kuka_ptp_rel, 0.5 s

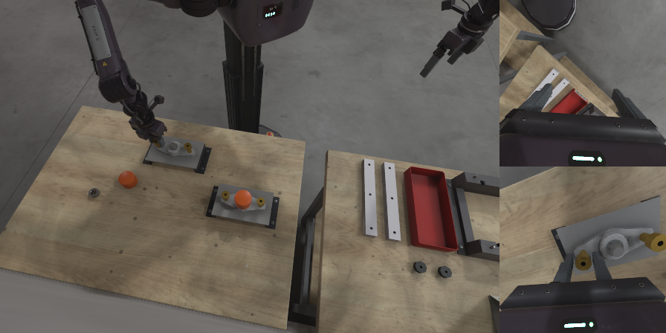R joints 86 131 -125 119 -56 -15 124, 120 -490 87, -1 0 -100, 78 62 -1, 35. L joints -29 133 22 101 -67 33 127, 471 372 349, 0 0 -100, 0 100 0, 110. Torso joints 878. Base. Camera 744 -450 896, -40 23 -89, 48 87 1

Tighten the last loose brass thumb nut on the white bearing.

R: PTP_REL {A1 -10.11, A2 -4.52, A3 2.84, A4 0.24, A5 7.55, A6 3.14, A7 -56.56}
L: PTP_REL {A1 -0.25, A2 -0.15, A3 -0.03, A4 0.13, A5 0.25, A6 -0.31, A7 0.14}
SET_torso({t1 2.6})
